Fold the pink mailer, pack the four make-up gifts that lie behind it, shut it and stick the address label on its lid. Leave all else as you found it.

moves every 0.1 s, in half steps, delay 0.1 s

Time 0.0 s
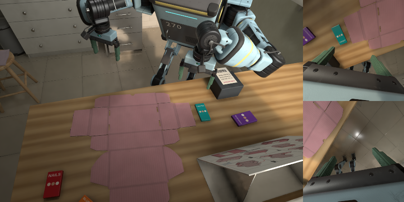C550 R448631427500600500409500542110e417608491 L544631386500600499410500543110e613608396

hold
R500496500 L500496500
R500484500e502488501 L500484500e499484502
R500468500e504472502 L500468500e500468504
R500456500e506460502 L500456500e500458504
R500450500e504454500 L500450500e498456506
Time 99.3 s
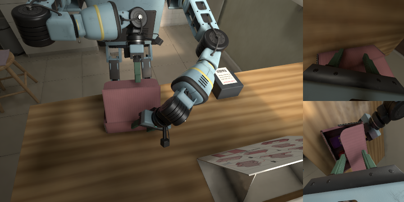C550 R487623378506582443509442419050e413569377 L489656346449583521414450491060e555595399

R498556490
R499548487
R499538482
R501528483504500502491
R498518488506500500500
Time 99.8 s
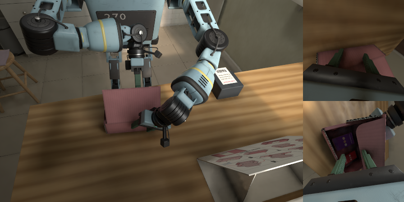C550 R487636376506581442509442419050e413576378 L489656346449583521414450491060e555595399

R500512496510500502500
R499514502514502502500
R499518508514502502500
R499520508504500500503
R498524510492500499521
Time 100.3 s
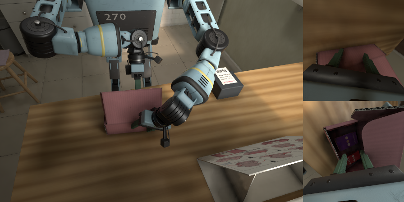C550 R487640376505586450509450414041e412578378 L489656346449583521414450491060e555595399

R499522513487500499500
R500516515494500500519
R497514516504500500500
R497514518514500502500
R498516514521500502500e493504501
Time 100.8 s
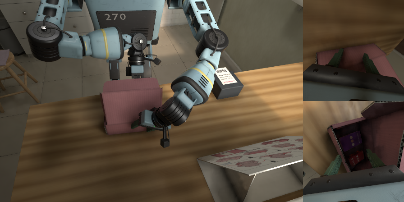C550 R486645380506584447509446416077e414582378 L489656346449583522414450491060e554595399

R500520511521500502500e491504501
R499520508519500501500
R500518506514500502500
R500512504508500501500
R500510500
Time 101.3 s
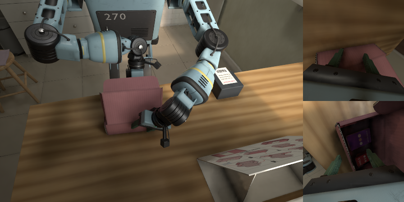C550 R486650383503592462510462408077e412584379 L489656346449583522414450491060e554595399

R500510500
R500508500
R500506500
R500506500
R500506500
